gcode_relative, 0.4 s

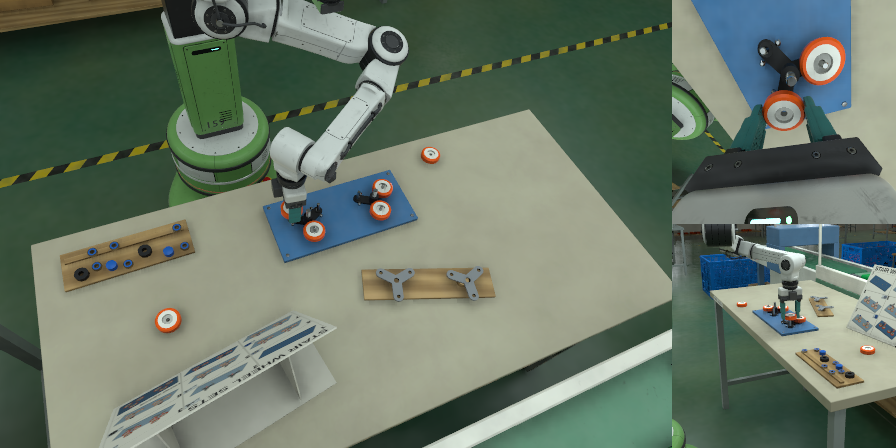R 631 47 67, 0 0 -100, 99 -13 0, 54. Base. Camera 1234 -175 1041, -45 27 -85, 39 92 8

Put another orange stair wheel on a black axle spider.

G91 G1 X0.1 Y0.3 Z-22.8 A0.0 B0.0 C0.0 S43.9
